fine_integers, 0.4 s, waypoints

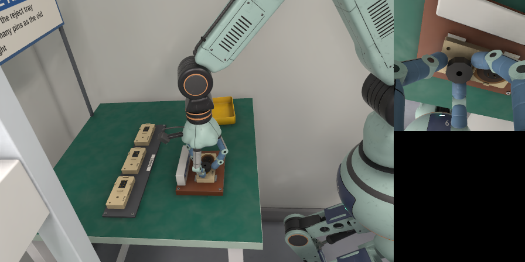R 410 71 850, 0 1 -100, -20 -98 -1, 31, tips 0 -23 146, 20 12 146, -20 11 146. Base. Camera 309 647 1376, 15 -80 -58, -99 -11 -10
40958,7074,84954,-31171,3192,36,3054,0,-2329,14595,2031,1217,14617,-1982,1136,14581,0,0,0

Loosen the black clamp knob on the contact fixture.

40930,7051,84933,-26394,16881,-15,3276,0,-2446,14695,2058,1216,14613,-2101,1278,14681,-1,2,0
